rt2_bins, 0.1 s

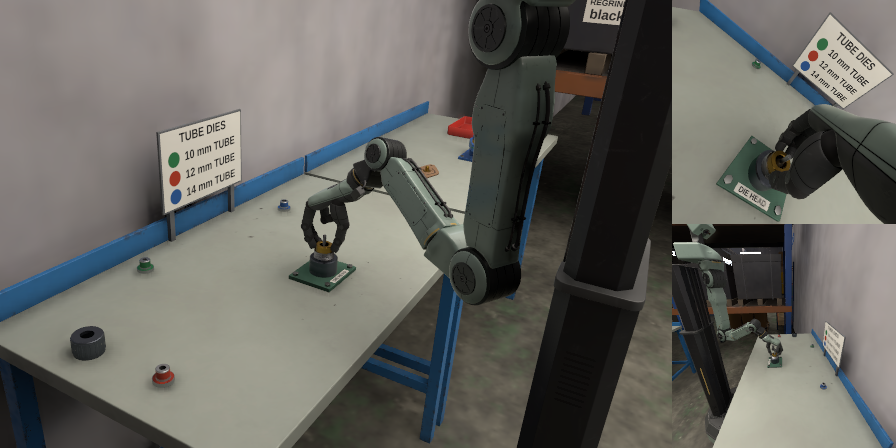R 460 -138 85, 0 0 -100, 100 -2 0, 31, tips 19 29 149, 31 80 150, 8 79 150, -13 51 68. Camera -111 955 684, 41 -82 -41, -88 -47 6

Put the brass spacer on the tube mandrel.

0 128 128 130 128 128 128 183 128 128 128 128 128 128 128 128 128 128 128 128
